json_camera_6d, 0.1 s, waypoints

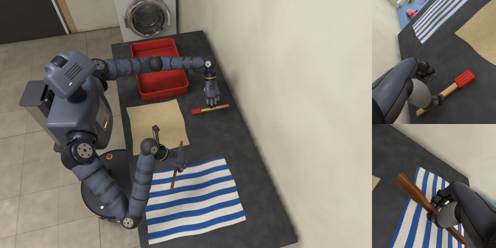R -40 181 1165, -1 54 84, 100 -2 2, 7, tips 15 35 124, 21 59 125, 4 55 125, -12 52 121, -27 55 110. L 122 -123 1428, -1 54 84, -14 -84 53, 40, tips 15 -19 124, 21 -74 125, 4 -74 125, -12 -75 122, -27 -77 109. Base. Camera 2082, 1 -54 -84
{"right": {"position": [-0.040, 0.181, 1.165], "rotation": [-0.024, -0.841, 0.540, 1.000, -0.016, 0.020], "gripper": 0.007, "thumb": [0.015, 0.035, 0.124], "index": [0.021, 0.059, 0.125], "middle": [0.004, 0.055, 0.125], "ring": [-0.012, 0.052, 0.121], "little": [-0.027, 0.055, 0.110]}, "left": {"position": [0.122, -0.123, 1.428], "rotation": [-0.990, 0.114, -0.089, -0.144, -0.836, 0.529], "gripper": 0.040, "thumb": [0.015, -0.019, 0.124], "index": [0.021, -0.074, 0.125], "middle": [0.004, -0.074, 0.125], "ring": [-0.012, -0.075, 0.122], "little": [-0.027, -0.077, 0.109]}, "base": [0.000, 0.000, 0.000]}

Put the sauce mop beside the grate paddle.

{"right": {"position": [-0.041, 0.181, 1.164], "rotation": [-0.030, -0.841, 0.540, 1.000, -0.021, 0.022], "gripper": 0.000, "thumb": [0.014, 0.050, 0.119], "index": [0.020, 0.051, 0.122], "middle": [0.005, 0.050, 0.122], "ring": [-0.013, 0.051, 0.120], "little": [-0.027, 0.055, 0.110]}, "left": {"position": [0.122, -0.099, 1.463], "rotation": [-0.990, 0.115, -0.086, -0.143, -0.832, 0.535], "gripper": 0.040, "thumb": [0.015, -0.019, 0.124], "index": [0.021, -0.073, 0.125], "middle": [0.004, -0.075, 0.125], "ring": [-0.012, -0.075, 0.122], "little": [-0.027, -0.077, 0.109]}, "base": [0.000, 0.000, 0.000]}
